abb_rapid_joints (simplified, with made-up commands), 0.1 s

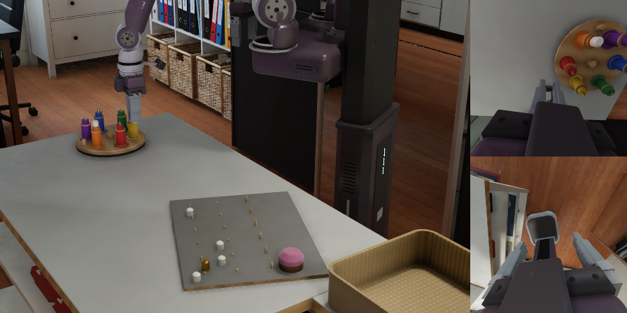R joints -14 5 30 121 0 24 14, 328 -123 217, 0 0 -100, 0 -100 0, 94. L joints 35 30 36 89 -2 24 21, 370 412 115, -1 1 -100, 81 -58 -1, 15. Torso joints 803. Base. Camera -808 1870 789, 47 -79 -39, -86 -50 -1
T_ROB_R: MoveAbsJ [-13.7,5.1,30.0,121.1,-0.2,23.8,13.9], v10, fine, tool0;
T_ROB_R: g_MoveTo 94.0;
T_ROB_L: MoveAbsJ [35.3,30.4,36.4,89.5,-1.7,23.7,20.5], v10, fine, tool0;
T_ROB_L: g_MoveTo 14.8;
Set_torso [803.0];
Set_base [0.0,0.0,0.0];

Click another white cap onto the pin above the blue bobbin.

T_ROB_R: MoveAbsJ [-13.7,5.1,30.0,121.2,-0.1,23.8,13.8], v10, fine, tool0;
T_ROB_L: MoveAbsJ [29.8,35.4,32.7,82.7,-0.6,29.1,20.6], v300, fine, tool0;
T_ROB_L: g_MoveTo 0.0;
Set_base [0.0,0.1,0.0];
